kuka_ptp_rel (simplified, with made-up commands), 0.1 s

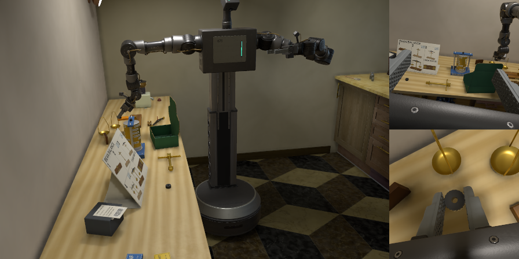R joints -30 93 -70 102 -4 -47 21, -14 -754 935, -16 -63 -76, -97 25 0, 27. L joints 56 62 -40 120 -32 36 -105, 454 170 1387, 1 -100 -7, -99 -1 -13, 110. Torso joints 924. Base. Camera 2267 -494 1637, -93 11 -35, 13 99 -3

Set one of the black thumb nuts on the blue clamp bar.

R: PTP_REL {A1 -0.81, A2 1.89, A3 -0.64, A4 2.92, A5 5.39, A6 -1.58, A7 -5.80}
R: GRIP(0.0)
